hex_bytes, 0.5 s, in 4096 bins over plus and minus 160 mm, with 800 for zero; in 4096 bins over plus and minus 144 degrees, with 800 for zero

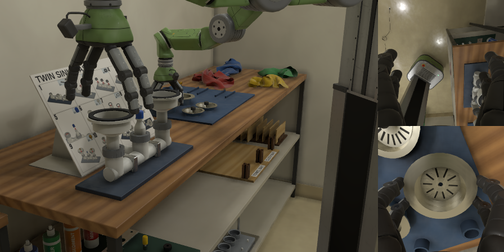R -91 449 1706, 0 100 0, -83 0 -56, 103, tips 18 -61 147, 18 58 147, -18 57 147, -18 -59 147. L -138 183 729, 0 100 0, -83 0 56, 126, tips 18 74 147, 18 -74 147, -18 -74 147, -18 74 147. Base. Camera 492, 0 31 95, 100 0 0

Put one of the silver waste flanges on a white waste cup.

86E83073D8008008004D5800800800800800800800800800800800800800800800800800800000800800800800800800800800800800800800800800800
